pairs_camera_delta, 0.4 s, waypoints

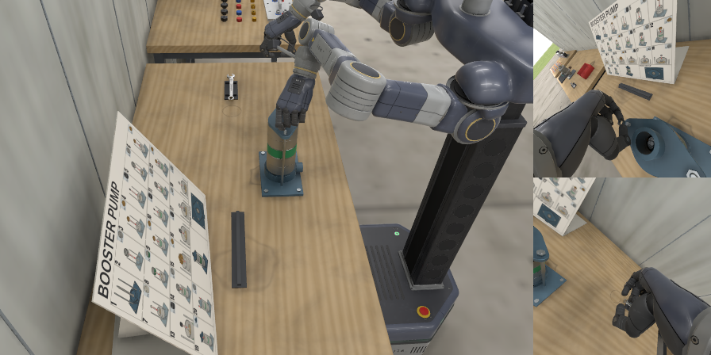R 32 -361 1374, -3 71 70, -99 9 -13, 8, tips 17 31 106, 18 63 108, 6 43 74, -10 40 66, -22 39 59. L 52 -132 1181, -2 71 70, 45 -62 64, 2, tips 18 -34 106, 18 -57 108, 7 -45 62, -10 -42 56, -22 -41 51. Base. Camera 959, 2 -71 -70

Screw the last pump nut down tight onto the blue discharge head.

R: position x=+0 y=+1 z=-1 grip=-1 thumb thumb_x=+0 thumb_y=+0 thumb_z=+0 index index_x=+0 index_y=-1 index_z=-1 middle middle_x=+0 middle_y=+0 middle_z=+0 ring ring_x=+0 ring_y=+0 ring_z=+1 little little_x=+1 little_y=-1 little_z=+1 | L: position x=-1 y=+1 z=-1 rotation rx=+0.0 ry=+0.1 rz=+0.0 grip=-2 thumb thumb_x=+0 thumb_y=-5 thumb_z=-3 index index_x=+1 index_y=+5 index_z=-2 middle middle_x=+0 middle_y=+0 middle_z=+0 ring ring_x=+0 ring_y=+0 ring_z=+0 little little_x=+1 little_y=+0 little_z=+0 | base forward=+0 left=+0 turn_left=+0.0
